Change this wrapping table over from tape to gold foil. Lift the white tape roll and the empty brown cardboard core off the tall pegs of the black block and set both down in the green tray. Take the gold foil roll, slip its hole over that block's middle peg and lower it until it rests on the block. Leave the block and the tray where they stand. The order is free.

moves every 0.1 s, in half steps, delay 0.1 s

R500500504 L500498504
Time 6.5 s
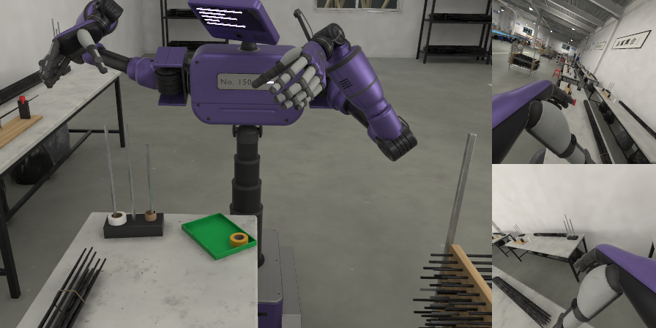C523 R344594681524566428403512479168t526481716i537682718m507683719r478684713l451681680e300598834 L516588610419551472473511596168t526518716i537318718m507317719r478316713l451319680e640650672

Ri499500500m500497500
Ri496500500m500466497r500482502l500496502
Ri493500499m501423474r501428488l503461511
R498498504i492500499m503408433r503398448l510407492 L500498502
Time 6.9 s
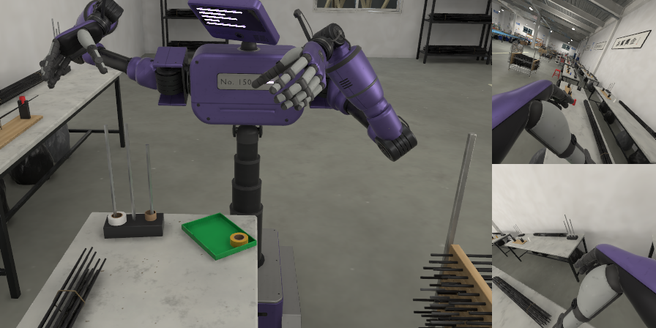C523 R344594681524566428403512479153t526482716i532682718m507639712r478651713l452667686e300598834 L516588610419551472474511596168t526518716i537318718m507317719r478316713l451319680e640650672

Ri494501499m503437427r504417408l513397443
Rm503476451r503465423l508438421
Ri499500500m501494482r501495462l502486441
Rm500499489l500501479
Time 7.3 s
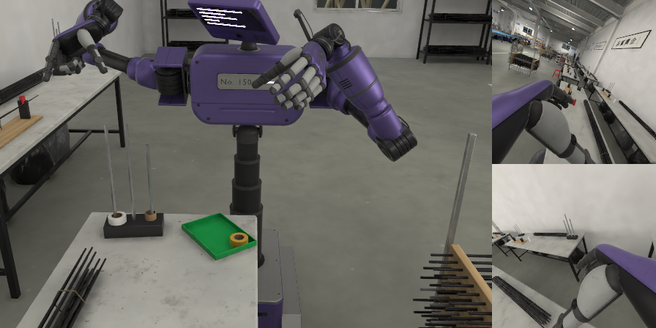C523 R344594681524566428403512479122t526481716i527683717m511576638r482570619l462566613e300598834 L516588610419551472474511596168t526518716i537318718m507317719r478316713l451319680e640650672

Rm500500492r501500497l502500496
Rl501500497
R499494506e490484469 L500492504
R499484506e495464478 L501480506e480510500
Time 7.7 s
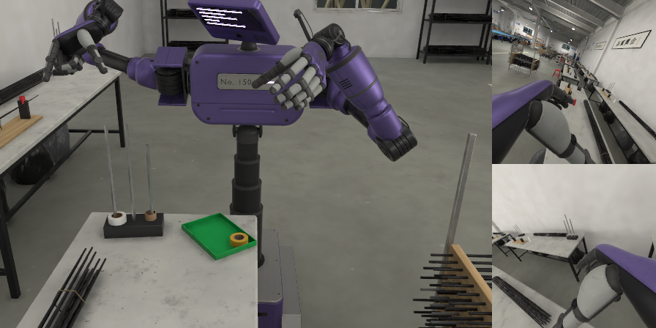C523 R344594681524566428403512479122t526481716i527683717m511576630r483570616l463567607e301597834 L516588610419551472474511596168t526518716i537318718m507317719r478316713l451319680e640650672

R499468506l500501498e500440484 L501464506e468504498
R499454506e500426484 L499452506e466490498
R499444506e497424478 L498446504e468478498
R498446504e495428474 L498446504e472476499
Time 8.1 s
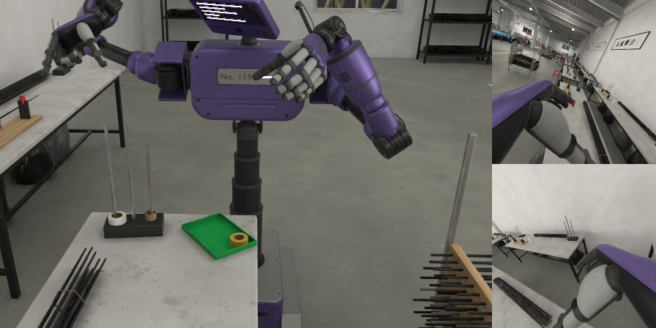C523 R344585681523566428403511479122t526481716i527683717m511576630r483570616l462568605e303585838 L516578611418551472474511596168t526518716i537318718m507317719r478316713l451319680e633645671

R498454504e495434474 L498456502e480480502
R498460504e493442475 L498460502e482484504
R500462504e493442475 L498460504e485486506
R498460504e493438475 L498460504e485484506
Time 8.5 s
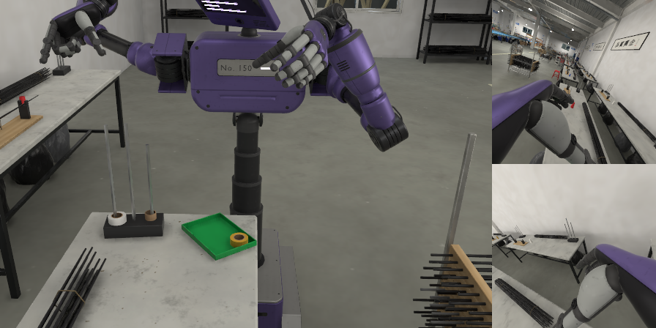C523 R344576681523566429403512479122t526481716i527683717m511576630r483570616l462568605e304574840 L516569610419551472474511596168t526518716i537318718m507317719r478316713l451319680e629638671

R498458504e493436475 L500458504e482484504
R498458504e493436473 L500458502e478484505
R500464504e495434474 L500464502e479490507
R498476504e495442476 L498478502e479502509
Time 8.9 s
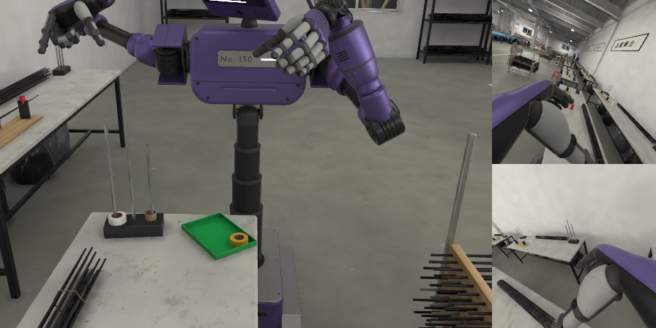C523 R344568681524566428403512479122t526481716i527683717m511576630r483570616l462568605e306563842 L516561610419551472474511596168t526518716i537318718m507317719r478316713l451319680e625633671

Re493462473 Le481514506
hold
hold
hold
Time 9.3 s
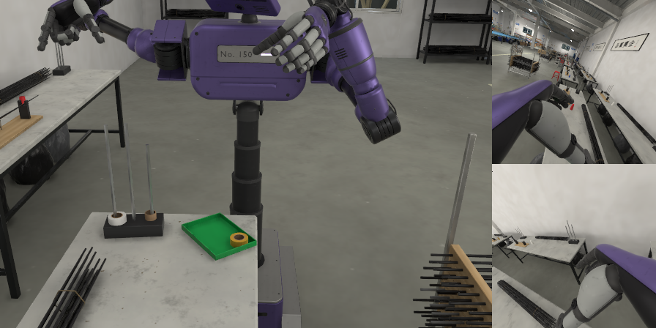C523 R344567681524566428403512479122t526481716i527683717m511576630r483570616l462568605e307560844 L516561610419551472474511596168t526518716i537318718m507317719r478316713l451319680e623633672

hold
hold
hold
R511496491500492504500t500502501i500493502
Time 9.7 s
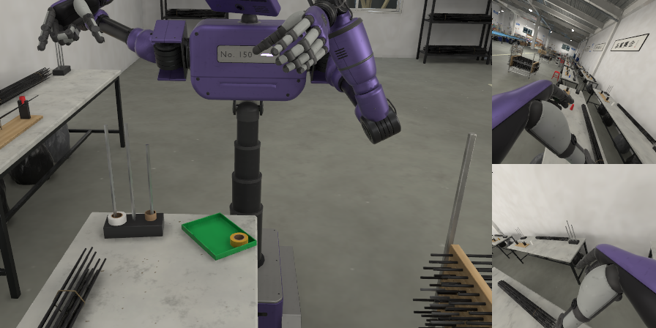C523 R344567681524566428403512479122t526481716i527683717m511576630r483570616l462568605e307560844 L516560610419551472473511596168t526518716i537318718m507317719r478316713l451319680e623633672

R525494475503484508500t500510501i500483502
R537492459506476513500t500514502i500483502
R544492450506470515500t500513501i500488500
R548494450504466516500i500489500
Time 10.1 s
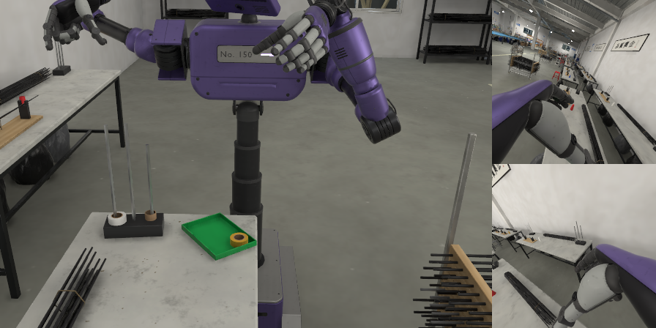C523 R352566673528572436407504464099t526494718i527663720m511576630r483570616l462568605e302558832 L516561610419551471473511596168t526518716i537318718m507317719r478316713l451319680e623633672

R549498454504466514500i500489500
R547500456501464512500i500489500
R549502456499464512500t500503498i500489500
R547510458497464510500t500510500i500489500
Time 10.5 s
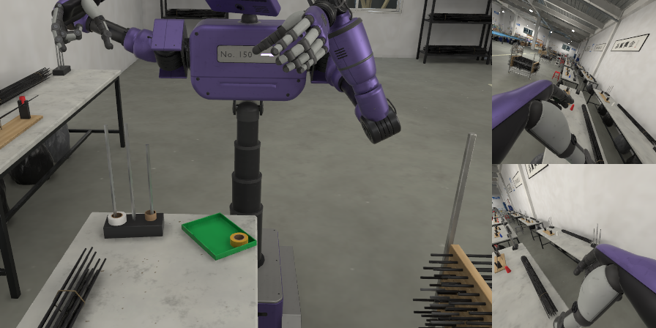C523 R363567663534579449419496441087t527498718i527648720m511576630r483570616l462568605e298556817 L516560610419551471473511596168t526518716i537318718m507317719r478316713l451319680e623633672

R548518462497464508500t500512500i500489500
R545522468497464506500t500512500i500495500e482520438
R541526473497464506500t500511500i500495500e485520441
R537530475495464507500t500511500i500496500e483532442
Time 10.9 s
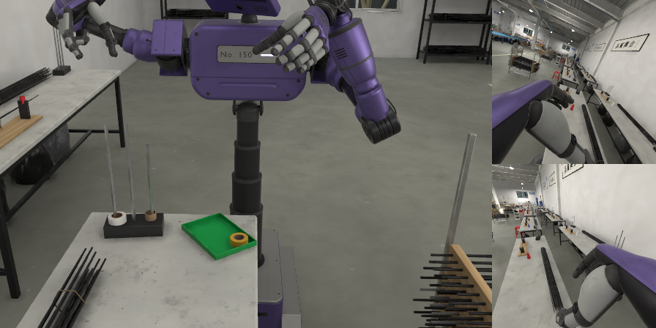C523 R373573655539584461438492422067t527514718i527638720m511576630r483570616l462568605e295558807 L516560610419551471473511596168t526518716i537318718m507317719r478316713l451319680e623633671

R535534476493464507500t500511500e483538442 L500496504
R528538479491464507500t500511500e484544450
R520538483491468505500t500502500i500496500m500500499r500501499l501500499e487542459
R505532495494478501500t500509499i500487498m500500495r500501496l501501496e491528479
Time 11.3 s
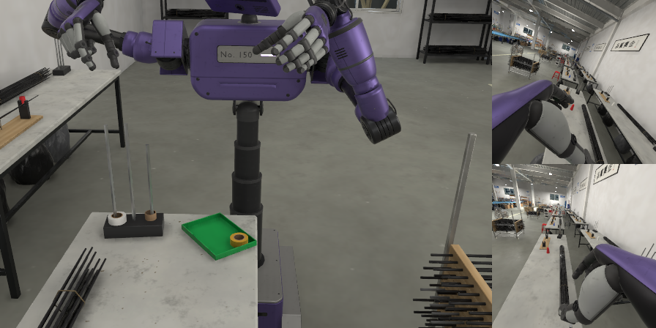C523 R380581650542586470463486408053t527526718i527634720m511576630r483570616l463568605e292568799 L516560610419551471473511596168t526518716i537318718m507317719r478316713l451319680e623633672

R493528507496490497500t500501500i500499500m500500501r499500500l501500500e495522493
R485522512495496495500t499502500i499505500m500500502l500500501e496526497
R483524512498498496500r500500502e497516494
R483526510500498498500e499506490
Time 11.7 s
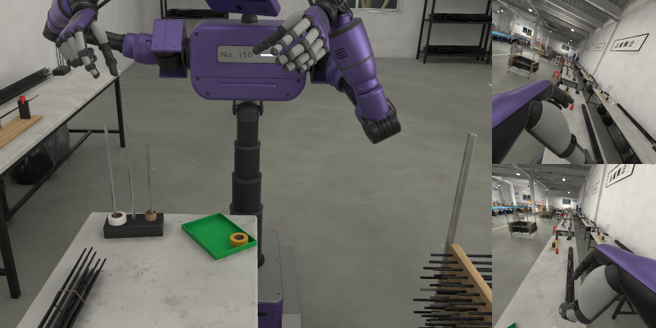C523 R379586650546584472469486406050t526529718i526634719m511576630r482570615l463568604e292570805 L516560610419551472474511596168t526518716i537318718m507317719r478316713l451319680e623633671

R477532513502498496500i500501500e502496500
R460544523505502493500e507484523
R445552533505504491500
R436562540507508489500
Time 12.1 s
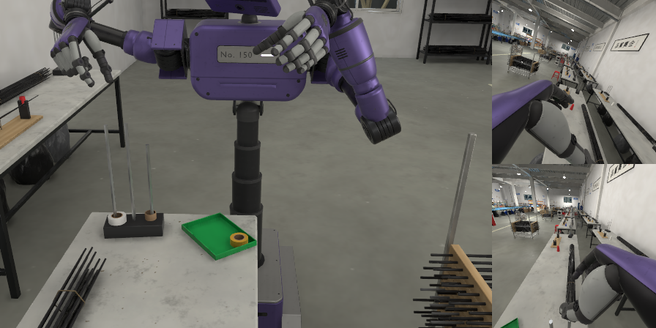C523 R371595653551582474468490406051t526528718i526635719m511576630r483570615l463568604e297563820 L516560610419551472474511596168t526518716i537318718m507317719r478316713l451319680e623633672

R433572542509510489500
R444586537511510491500
R461598529509508493500
R478606521508506497500
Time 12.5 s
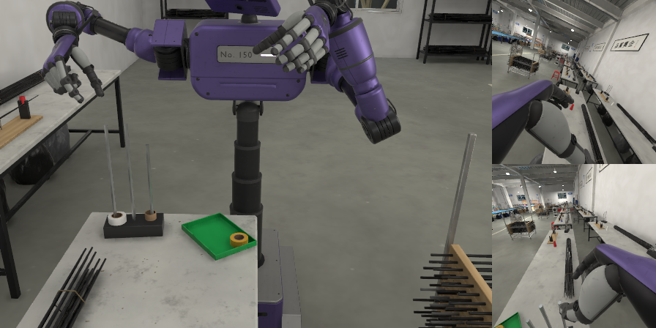C523 R360613660557578474462497407051t526528718i526635719m511576630r483570615l463568604e302561834 L516560610419551472474511596168t526518716i537318718m507317719r478316713l451319680e623633671

R488608514
R493606511504502503500
R497606510
R499608508
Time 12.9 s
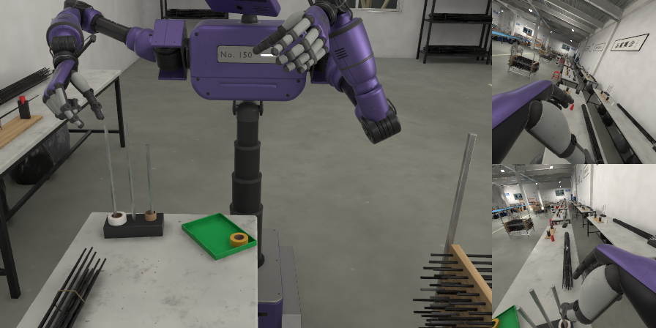C523 R358636661558578475462499408051t526528718i526635719m511576630r483570615l463568604e302559832 L516560610419551472474511596168t526518716i537318718m507317719r478316713l451319680e623633671

R503608506
R506608503
R508608503
R506608503
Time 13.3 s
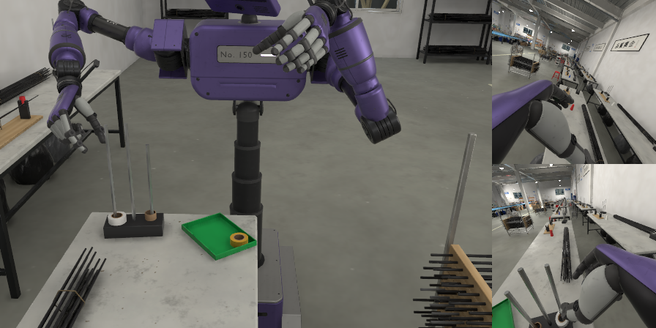C523 R359660661558578476462499408051t526529718i526635719m511576630r483570615l463568604e299560823 L516560610419551471473511596168t526518716i537318718m507317719r478316713l451319680e623633671

R506608503502502502500
R508606499
R510606497
R510606497
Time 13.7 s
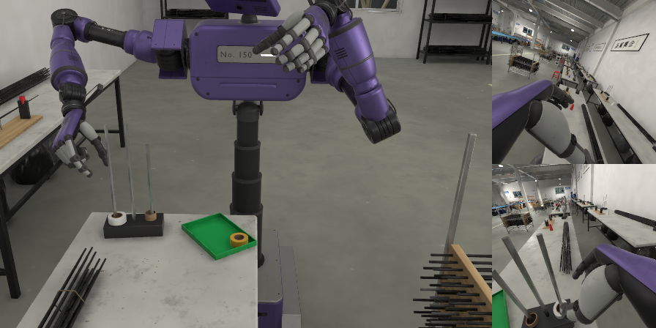C523 R361684661558578476462500408051t526528718i526635719m511576630r483570615l463568604e293574816 L516560610419551472474511596168t526518716i537318718m507317719r478316713l451319680e623633671

R512606497
R517598492
R525588489
R527572487
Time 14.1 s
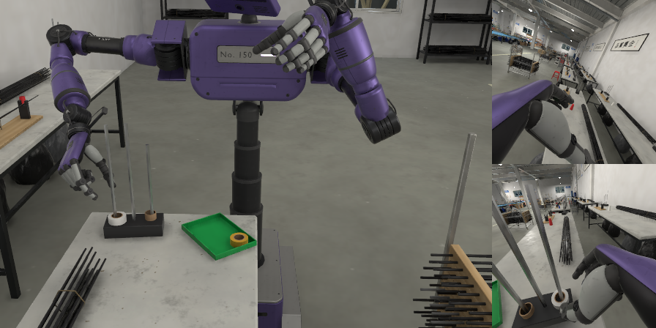C523 R365705660558578477462501407051t526528718i526635719m511576630r483570615l463568604e290590808 L516560610419551472474511596168t526518716i537318718m507317719r478316713l451319680e623633671

R529554487
R523534489
R511516495
hold
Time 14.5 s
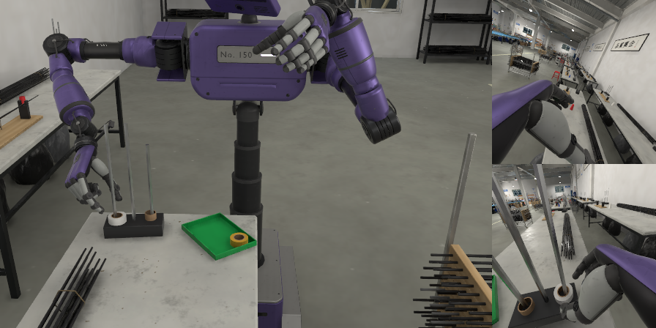C523 R369714658558578476461500408051t526528718i526635719m511576630r483570615l463568604e289595801 L516560610419551472474511596168t526518716i537318718m507317719r478316713l451319680e623633671

hold
hold
hold
R511516493
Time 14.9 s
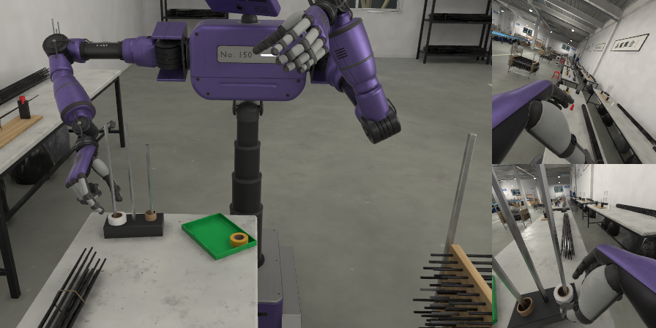C523 R369714658557579476461500408051t526528718i526635719m511576630r483570615l463568604e289595801 L516560610419551472473511596168t526518716i537318718m507317719r478316713l451319680e623633671

R520530485
R526536485
R523532487
R521528493
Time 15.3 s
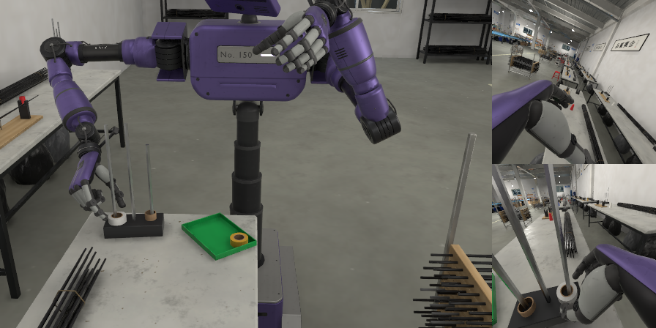C523 R374721654557579476461500408051t526528718i526635719m511576630r483570615l463568604e289599792 L516561610419551472473511596168t526518716i537318718m507317719r478316713l451319680e623633671

R518524496
R512516499
hold
hold
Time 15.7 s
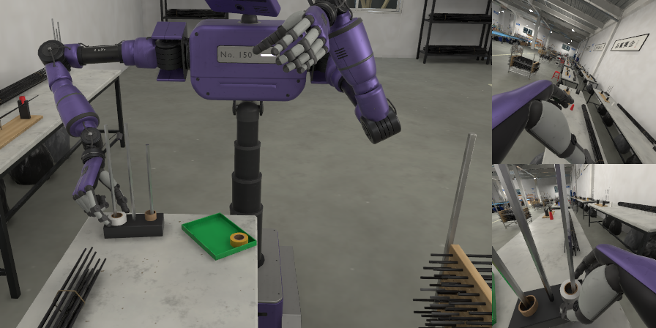C523 R376724653557579476461500408051t526528718i526635719m511576630r483570615l463568604e289600787 L516560610419551472473511596168t526518716i537318718m507317719r478316713l451319680e623633671

hold
hold
hold
hold
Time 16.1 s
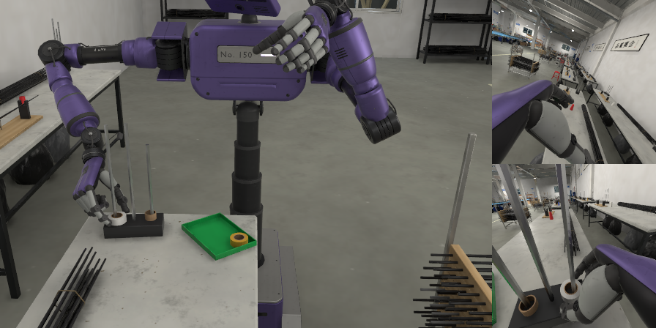C523 R376724653557579476461500408051t526528718i526635719m511576630r483570615l463568604e289600787 L516560610419551472473511596168t526518716i537318718m507317719r478316713l451319680e623633671

R498500504
hold
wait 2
R500500504t501509500i500492500
Rt501513500i500488500
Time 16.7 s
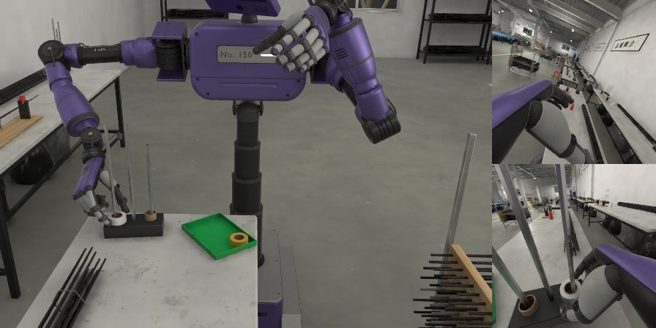C523 R376724653557579476461500408050t526529718i526635719m511576630r483570615l463568604e289600787 L516560610419551472474511596168t526518716i537318718m507317719r478316713l451319680e623633671

Rt500512500i500488500
Rt500510500i500488500
Rt500501499i500497499
Rt500507498i501492498m500500495r500501496l501501496
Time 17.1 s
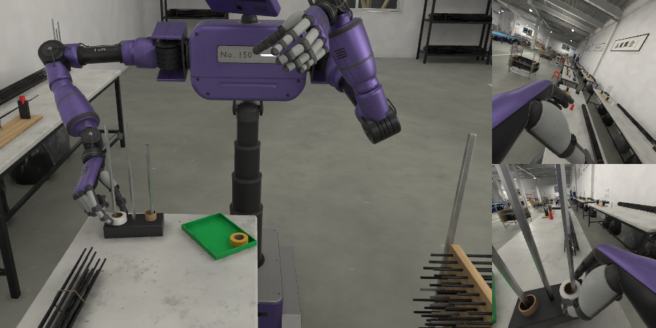C523 R376724653557579476461500408036t526539718i526626720m511576630r483570615l463568604e289600787 L516560610419551472474511596168t526518716i537318718m507317719r478316713l451319680e623633671

Rt501513497i502486497m500499494r500500495
Rt501515497m500499494r500500495l501501495
Rt501517497i501484497m500500494r500500495l501501496
Rm500500494r500501495l501501496
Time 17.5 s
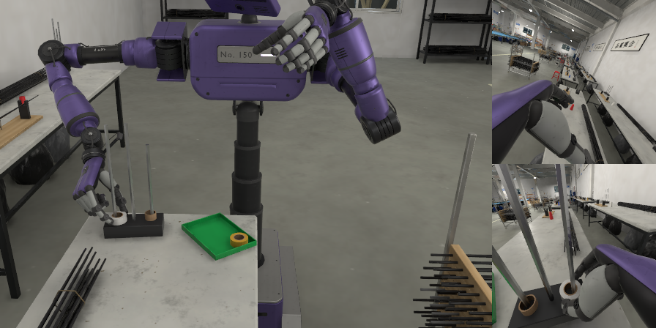C523 R376724653557579476461500408034t526539717i527625719m511575623r483570610l463570599e289600787 L516560610419551472474511596168t526518716i537318718m507317719r478316713l451319680e623633671

Rm500500495r499501495l501501496
Ri502484497m500500495r499501495l500501496
Rm500500495r499501495l500501496
R497488504m500501495r500501495l500501496
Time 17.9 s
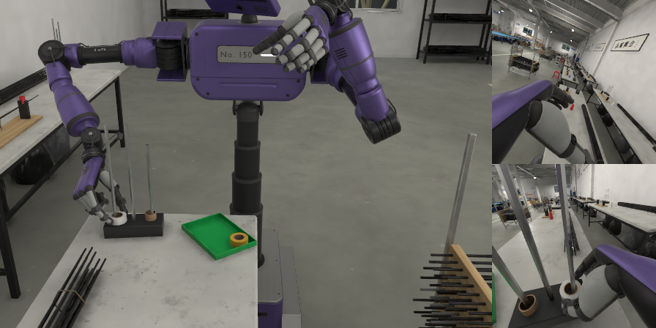C523 R376724653557579476461500408035t526539717i526624719m511576616r483571603l463571594e289600787 L516560610419551472474511596168t526518716i537318718m507317719r478316713l451319680e623633671

R491464509
R489436511m500502497r500502497l500501497
R489410511498500498500
R495396509498498496500m500502498r499503499l500501499
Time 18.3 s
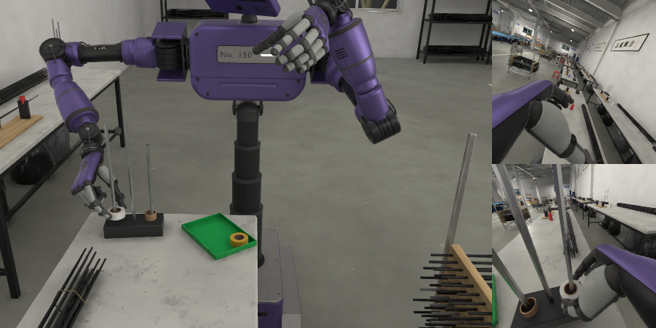C523 R374715655557579475460500408035t526539717i526624719m511577611r483573599l462573590e289596797 L516560610419551472474511596168t526518716i537318718m507317719r478316713l451319680e623633671

R497392504497498494500
R498394502497498494500e503482522
R498394502497498492500e504484518
R500392502497496492500e502482514
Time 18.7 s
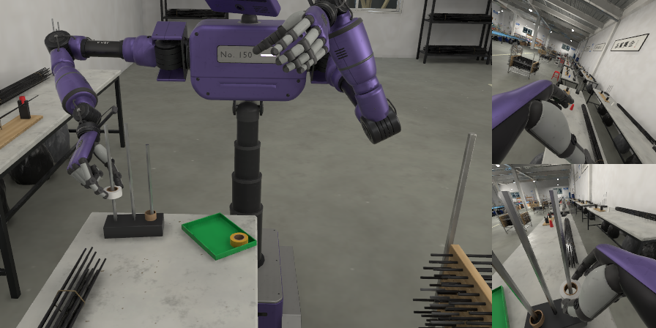C523 R373692655559577474460500408036t526539717i526624719m511579609r482575598l461573589e291591810 L516560610419551472474511596168t526518716i537318718m507317719r478316713l451319680e623633672

R500392504497496492500e503476506
R500392502495498493500
R498394502497498492500
R498392502497498490500
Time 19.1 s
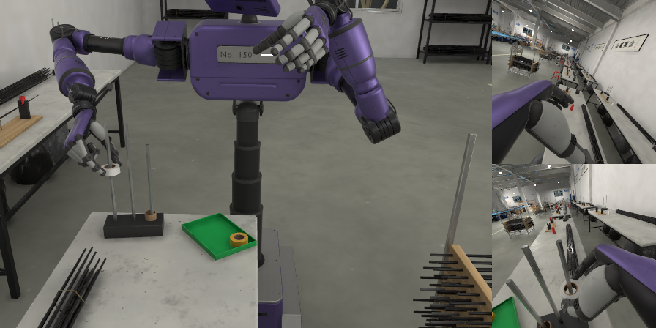C523 R373669656562574473460500408036t526539717i526624719m511579609r482575598l461573589e293583819 L516560610419551472473511596168t526518716i537318718m507317719r478316713l451319680e623633671

R498390502495498491500e500492500
R498392502495498493500e499502492
R498390502495498493500e497502490
R498392502497498490500e496506480
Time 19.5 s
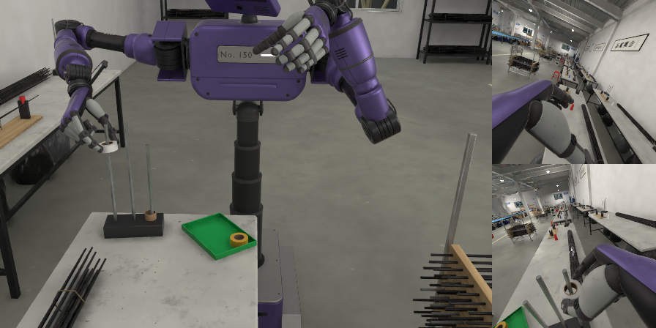C523 R373646656565571471460500408036t526539717i526624719m511579609r482575598l461573589e295580826 L516560610419551472474511596168t526518716i537318718m507317719r478316713l451319680e623633671

R498392502497496490500e491514479
R498404502495496493500
R498426502495498495500
R498454500497498494500
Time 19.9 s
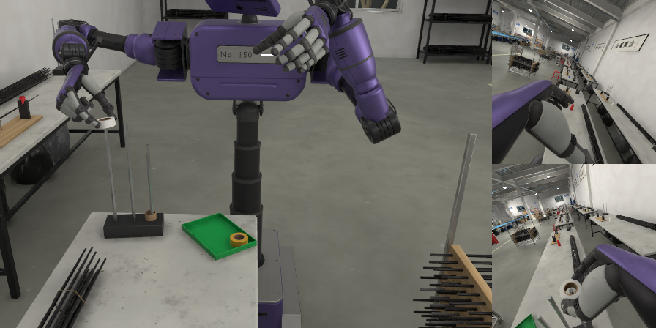C523 R373626656568567471460500408036t526539717i526624719m511579609r482575598l461573589e296580829 L516560610419551472474511596168t526518716i537318718m507317719r478316713l451319680e623633671

R498478500
hold
hold
hold
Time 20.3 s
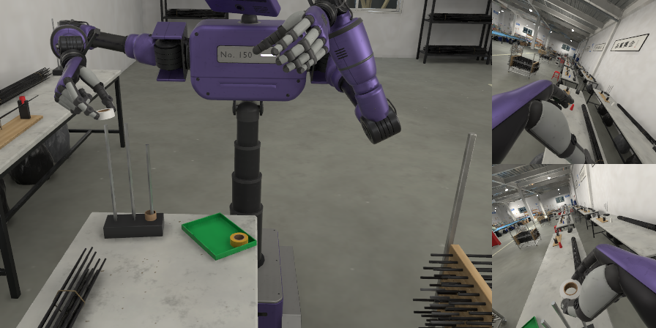C523 R373622655569566471461500408036t526539717i526624719m511579609r482575598l461573589e296581828 L516560610419551472474511596168t526518716i537318718m507317719r478316713l451319680e623633671

hold
hold
R498496504
R498494504
hold
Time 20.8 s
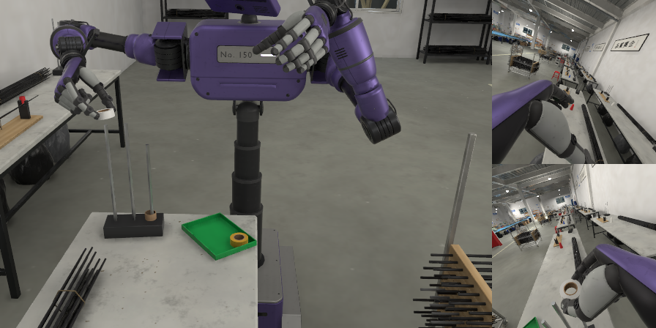C523 R373621655570566471461500408036t526539717i526624719m511579609r482575598l461573589e296581829 L516560610419551472474511596168t526518716i537318718m507317719r478316713l451319680e623633671

hold
hold
R522494512500498500500
R549488518500496502500
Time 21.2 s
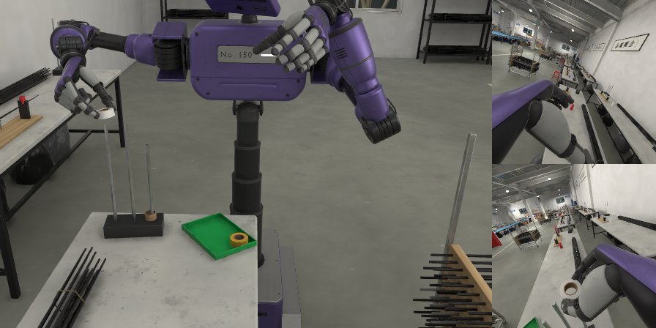C523 R373621656570566471461500408036t526539717i526624719m511579609r482575598l461573589e296581828 L516560610419551472474511596168t526518716i537318718m507317719r478316713l451319680e623633671

R577480523500496502500
R593476521500494502500e476518420
R602474508500492504500e468532387
R600472492500490504500
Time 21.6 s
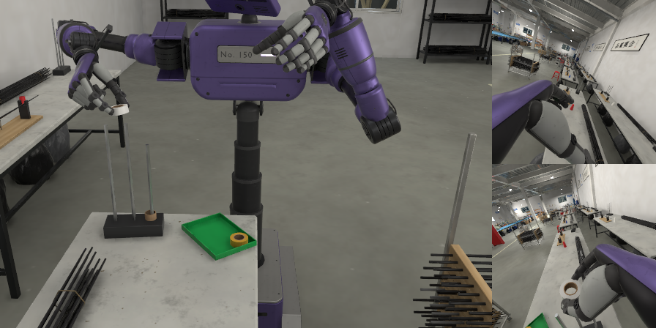C523 R390617659569567473464500407036t526539717i526624719m511579609r482575598l461573589e293583820 L516560610419551472473511596168t526518716i537318718m507317719r478316713l451319680e623633671

R600478478500488502500
R599484468500486500500
R601496466500488500500
R599508466500490500500
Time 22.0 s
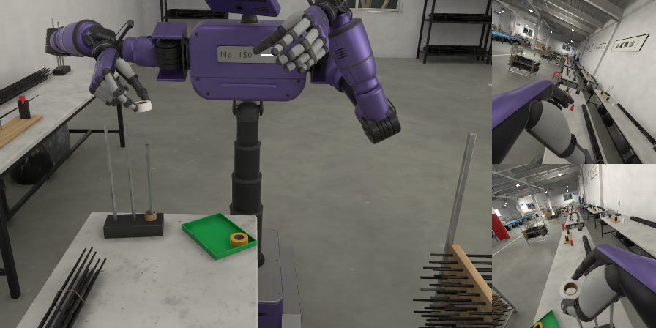C523 R411614654569569478470500405036t526539717i526624719m511579609r482575598l461573589e289589791 L516560610419551471473511596168t526518716i537318718m507317719r478316713l451319680e623633671

R599520470498492500500
R599530472496492500500
R596542478498494500500e531542353
R593550483498494500500
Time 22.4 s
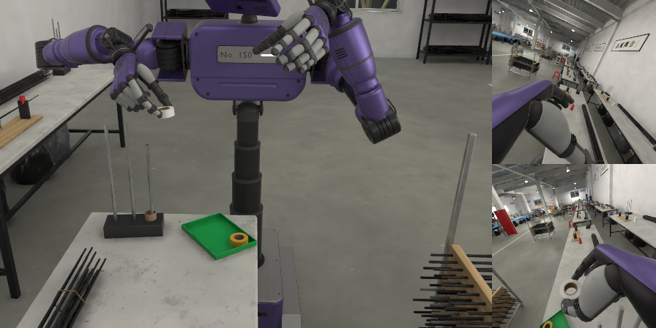C523 R432619647569570483476500403036t526539717i526624719m511579609r482575598l461573589e292597761 L516560610419551471473511596168t526518716i537318718m507317719r478316713l451319680e623633672

R587556486498496500500
R584568492498496500500
R578572497498496500500
R573578503498496500500
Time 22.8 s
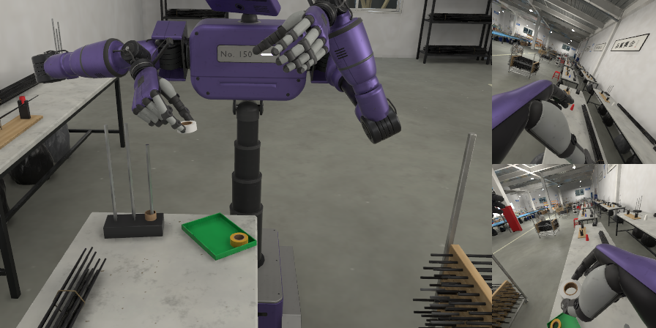C523 R451632643569571486481500402036t526539717i526624719m511579609r482575598l461573589e300607740 L516560610419551471473511596168t526518716i537318718m507317719r478316713l451319680e623633672

R565582508498496502500e542558431
R562586515500496502500e539560441
R557588519500496500500e537564455
R549594524500496502500e536566465
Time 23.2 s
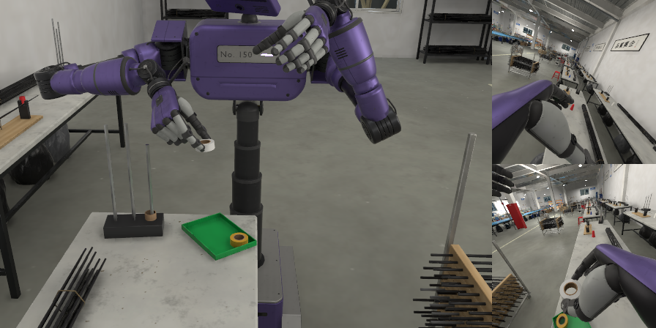C523 R465650645568572489485500401036t526539717i526624719m511579609r482575598l461573589e307619729 L516560610419551472473511596168t526518716i537318718m507317719r478316713l451319680e623633671

R542596531500496502500e531564476
R537596536500496502500e527562487
R529598541500496502500e524560497
R524596546500494502500
